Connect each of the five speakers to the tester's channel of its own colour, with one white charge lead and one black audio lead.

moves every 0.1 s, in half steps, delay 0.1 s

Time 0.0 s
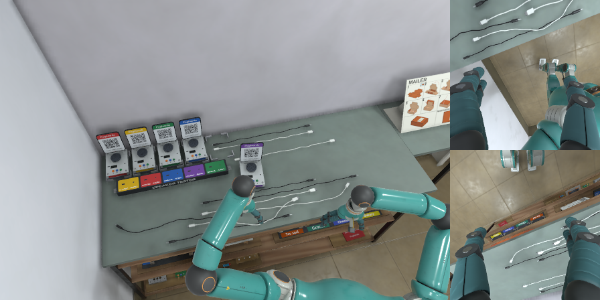C553 R613791377500600500401500517126t500425646i512574647m488574647e685748366 L514774375500600500599500484126t500575645i512426647m488426647e482741313

hold
R500494500e498506506 L500496500e493504506
R500482500e496512516 L501484498e482506516
R498468499e493506517 L501468498e475498524
R499456497502500501500e490494513 L500456500502500501500e476488527
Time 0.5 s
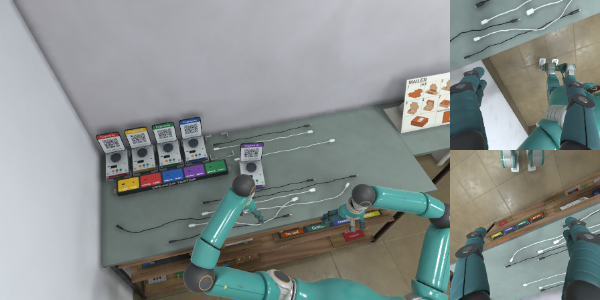C553 R613788377500600500401500517126t500425646i512574647m488574647e684749367 L514771375500600500599500484126t500575645i512426647m488426647e480742315

R499446497e490484509 L500446500e480482526
R501448498e490478504 L499448497e486478522
R500456500501500498500e491474501 L501456498501500498500e489476517
R500460500e492472499 L500460500e490474513
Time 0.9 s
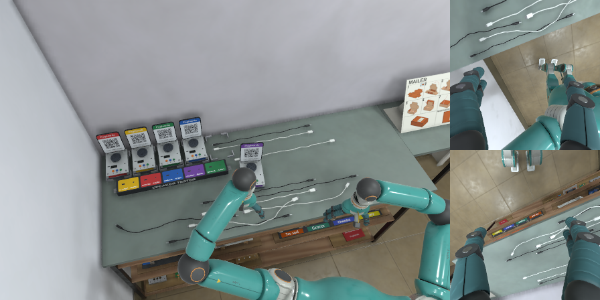C553 R613775377500600501401500517126t500425646i512574647m488574647e682744369 L514758374501600501599500484126t500575645i512426647m488426647e476736321

R498460499e494472498 L500462500e490472513
R500460500e496470494 L501460498e491468511
R500458500e496468494 L500458500e494462508
R500460500e495470491 L499460502e496460505
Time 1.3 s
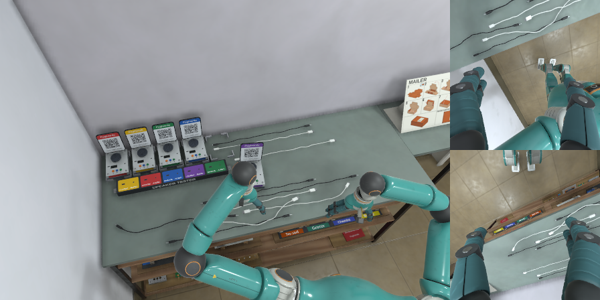C553 R613766377500600501401500517126t500425646i512574647m488574647e680737368 L514749374501600501599500484126t500575645i512426647m488426647e474729323

R500468500e497476492 L499466502e497460503
R499480502e497484492 L500478504498500499500e496460498
R500496504497500501500e497502497 L501496507497500501500e497474501
R500506504e499512502
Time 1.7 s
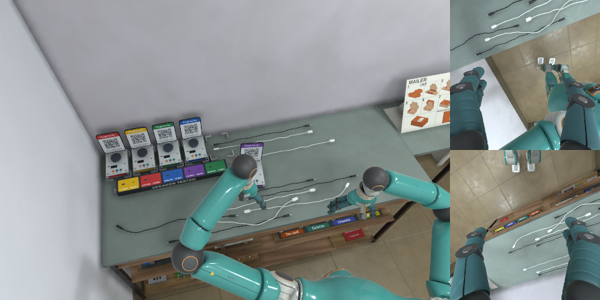C553 R613761377500600500401500517126t500425646i512574647m488574647e680734366 L514744375500600500599500483126t500575645i512426647m488426647e473721323

hold
hold
hold
R501496498
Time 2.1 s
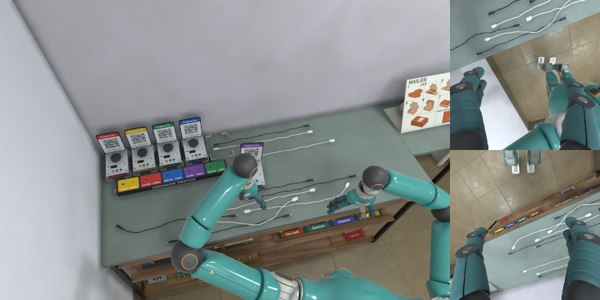C553 R613762377500600499401500517126t500425646i512574647m488574647e679735367 L514745375500600500599500483126t500575645i512426647m488426647e473721323

R500498500
R498502506501500503500
R495506513504498506500
R494508519509496510500
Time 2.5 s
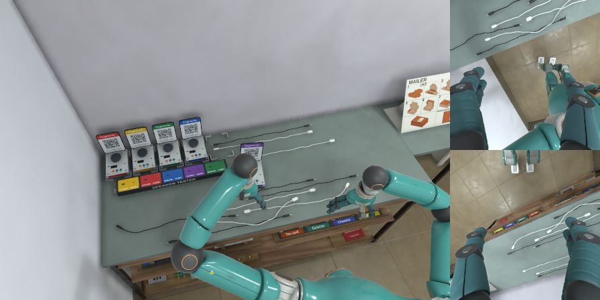C553 R613762378499600500401499517126t500425646i512574647m488574647e680736367 L514745375500600500599500483126t500575645i512426647m488426647e473721323

R491510527512496512500e519508497
R490514535515494515500e521508496
R488516543518492519500e526516496
R487516551522490520500e528520495
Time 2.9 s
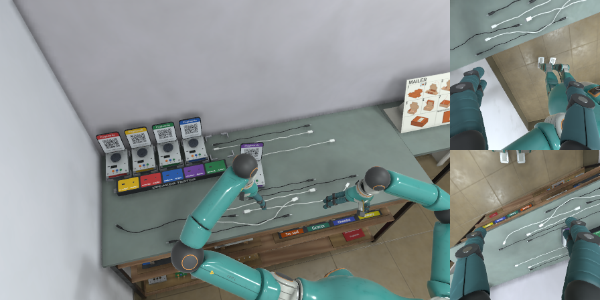C553 R610765385488599510402487512126t500425646i512574647m488574647e683738366 L514745375500600500599500483126t500575645i512426647m488426647e473722324

R488514558528486521500e528522495
R491512563533484520500e534526493
R491508568538482518500e539530490
R494502571545480517500e540526487
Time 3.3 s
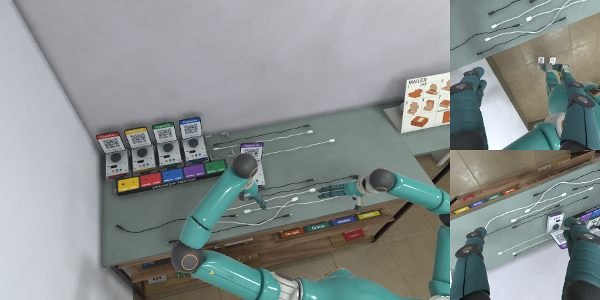C553 R608768399472592529404471497126t500425646i512574647m488574647e690743365 L514745375500600500599500483126t500575645i512426647m488426647e473722324

R500498572549478517500e544530484
R505488571557474513500e548532479
R509480567564472508500e547534476
R514472560569470501500e548530473
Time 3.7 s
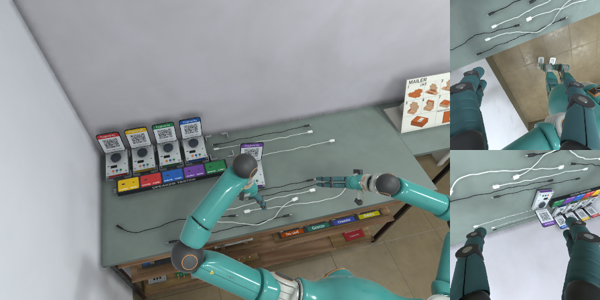C553 R608767416456571555411469467126t500425646i512574647m488574647e699749362 L514744375500600500599500483126t500575645i512426647m488426647e473722324

R517460553576470495500e549530471
R522448540585468488500e549528466
R528436527592470478500
R531430513595474471500
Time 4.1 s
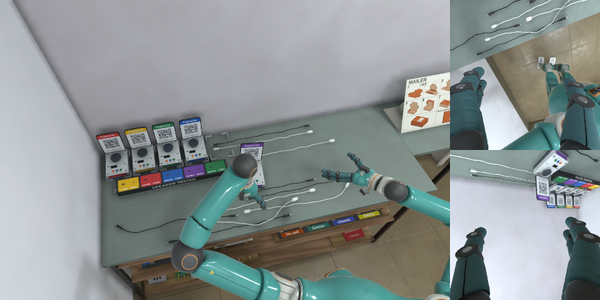C553 R612756427443534575422505438126t500425646i512574647m488574647e709756355 L514745375500600500599500483126t500575645i512426647m488426647e473722324

R531428498598476463500
R532428485599480455500
R530432476600486449500
R526440465600488443500
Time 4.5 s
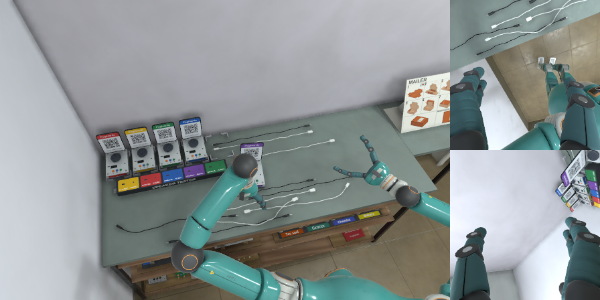C553 R619739426435497576445570455126t500425646i512574647m488574647e719758347 L514744375500600500599500483126t500575645i512426647m488426647e473722324

R522454457597492439500
R519468454596494437500
R516486452593494433500
R515502454590496432500
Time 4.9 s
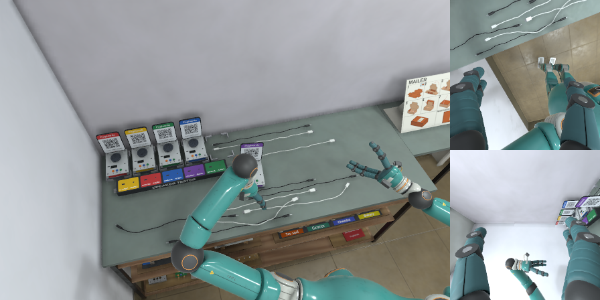C553 R623730416424480562490598519126t500425646i512574647m488574647e726757338 L514744375500600500599500483126t500575645i512426647m488426647e473722324

R516520457584496429500
R516534461581496428500
R520546467576494428500
R526554474570494427500
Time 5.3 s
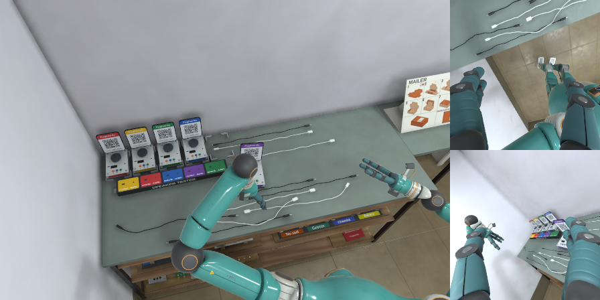C553 R626735407413491549535560572126t500425646i512574647m488574647e730755330 L514744375500600500599500483126t500575645i512426647m488426647e473722324

R531560483563494429500
R538562488555494432500
R544562495550494434500
R546558498544494436500
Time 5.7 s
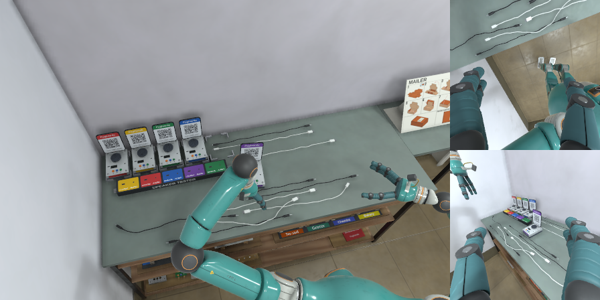C553 R634749403413516547547498588126t500425646i512574647m488574647e734753322 L514744375500600500599500483126t500575645i512426647m488426647e473722324

R548554499538494440500e508492475
R549548501532494446500
R550542504526494450500
R548534505523496456500
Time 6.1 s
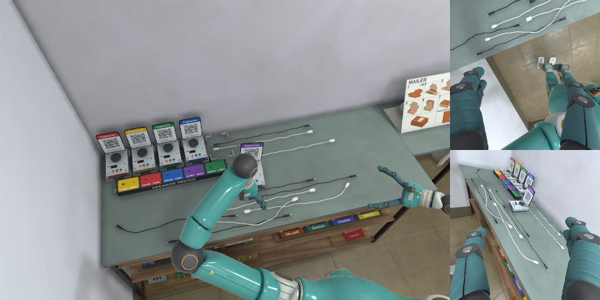C553 R644761403424539551533455583126t500425646i512574647m488574647e736751317 L514744375500600500599500483126t500575645i512426647m488426647e473722324

R542528505517496464500
R534524501512496471500
R529518504510498476500
R521512502507500483500
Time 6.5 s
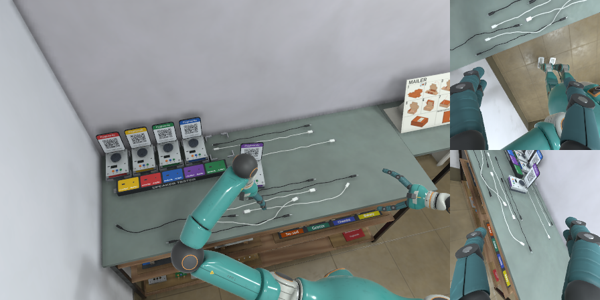C553 R653768404434552555516438577126t500425646i512574647m488574647e736748313 L514744375500600500599500483126t500575645i512426647m488426647e473722324

R511504500504500491500
hold
R500500500
hold
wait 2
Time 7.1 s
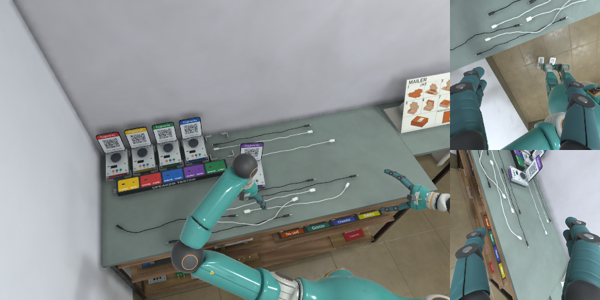C553 R656769404438554556512435575126t500425646i512574647m488574647e736748312 L514744375500600500599500483126t500575645i512426647m488426647e473722324

L501502503501498498500
L503508512501496492500e494510504
Re500508504 L510516524503494484500e489520511
L517522537504492476500e486530518
L526526550506492470500e486540527
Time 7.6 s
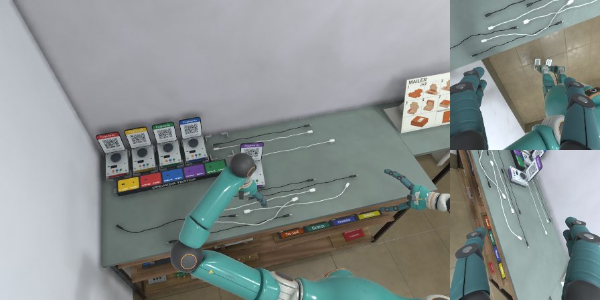C553 R656769404438554556512435575126t500425646i512574647m488574647e736748312 L515746378506600501599494486126t500575645i512426647m488426647e472724325

L538528559506490466500e487548536
L553528566506490461500e491550546
L567526572504490460500e498548556
L581524576501492461500e508544564
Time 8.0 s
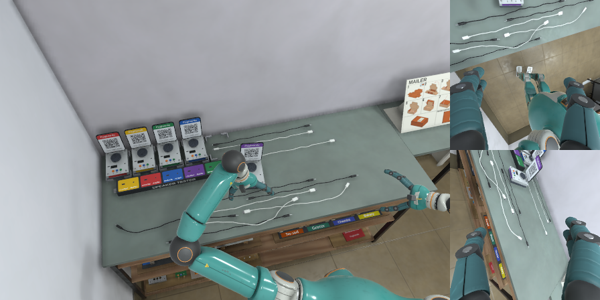C553 R656768404438554556512435575126t500425646i512574647m488574647e737749312 L524752390532595506595469493126t500575645i512426647m488426647e469734333

L591518571499492462500e516536565
L598512565499494467500e522526561
L598508557499496471500e528520562
L595506547497496477500e528514557
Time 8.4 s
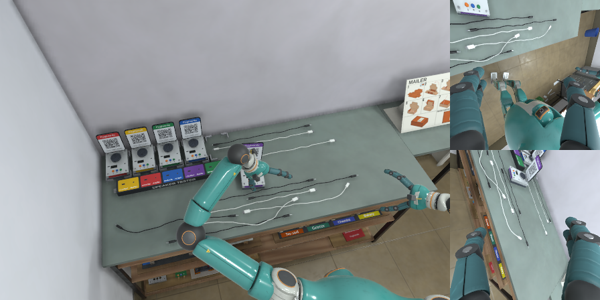C553 R656769404438554556512435575126t500425646i512574647m488574647e737749312 L547756407558581508581442498126t500575645i512426647m488426647e474744351

L585504536497496481500e528506547
L572502526499498487500e526500537
L554500516499500491500e520498526
R500496500500500500500 L532496507500500494500
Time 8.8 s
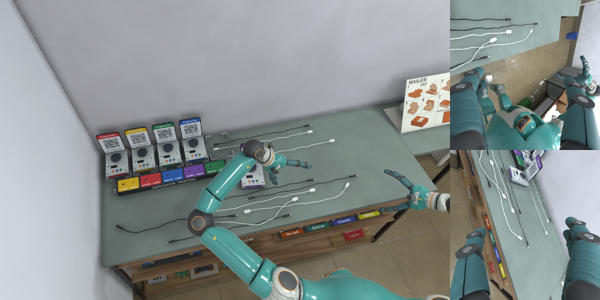C553 R656769404438554556512436576126t500425646i512574647m488574647e737749312 L563757414567574507574433501126t500575645i512426647m488426647e479744359

L512500503
hold
hold
hold
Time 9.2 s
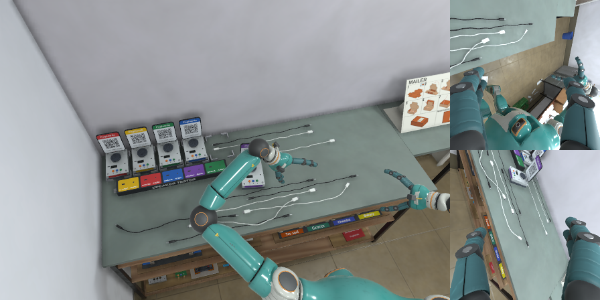C553 R656769404438554556512436576126t500425646i512574647m488574647e736749312 L567756416569572507572431501126t500575645i512426647m488426647e481744361

R488500502 L515500515
R477500503 L531500535
R467502506 L544502551
R460502507 L550500560
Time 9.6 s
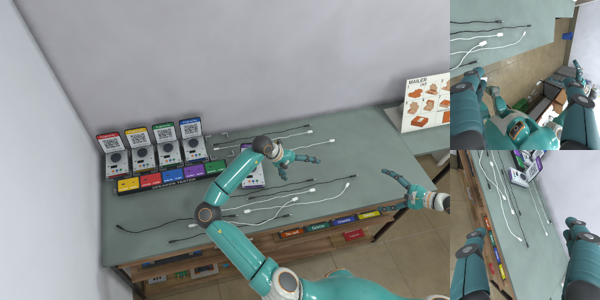C553 R652769404438554556512436576126t500425646i512574647m488574647e736749314 L572756421569572507572431501126t500575645i512426647m488426647e484745365

R457500508 L556500563
R458500506 L554500562
R465500505 L544500551
R477500503 L531500535
